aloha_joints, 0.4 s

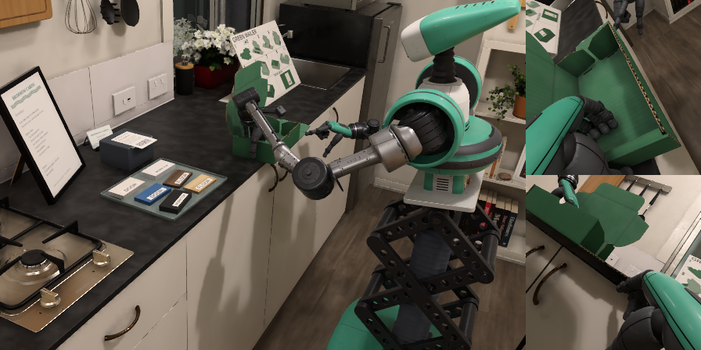R joints -14 17 16 115 98 -42 -75, 466 -229 840, 61 43 -66, 55 37 75, 72, tips 15 -12 123, 16 105 124, 6 44 75, -10 40 66, -21 39 60. L joints 60 26 -35 83 72 -92 -44, 552 109 919, -1 8 -100, -17 98 8, 53, tips 15 -13 124, 21 -80 125, 4 -81 125, -12 -81 122, -28 -83 110. Torso joints 229. Base. Camera -107 1498 1631, 37 -81 -46, -90 -44 6
[1.050, 0.457, -0.608, 1.454, 1.261, -1.612, -0.769, 0.55, 0.015, -0.013, 0.124, 0.021, -0.080, 0.125, 0.004, -0.081, 0.125, -0.012, -0.081, 0.122, -0.028, -0.083, 0.110, -0.243, 0.304, 0.277, 2.004, 1.712, -0.740, -1.306, 0.75, 0.015, -0.012, 0.123, 0.016, 0.105, 0.124, 0.006, 0.044, 0.075, -0.010, 0.040, 0.066, -0.021, 0.039, 0.060, 0.229, 0.000, 0.000, 0.000]

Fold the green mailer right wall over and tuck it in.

[1.047, 0.453, -0.627, 1.443, 1.241, -1.608, -0.773, 0.60, 0.015, -0.013, 0.124, 0.022, -0.091, 0.125, 0.004, -0.081, 0.125, -0.012, -0.081, 0.122, -0.028, -0.083, 0.110, -0.179, 0.422, 0.279, 2.050, 1.662, -0.772, -1.113, 0.75, 0.015, -0.013, 0.124, 0.016, 0.106, 0.124, 0.006, 0.044, 0.075, -0.010, 0.041, 0.066, -0.021, 0.040, 0.059, 0.229, 0.000, 0.000, 0.000]
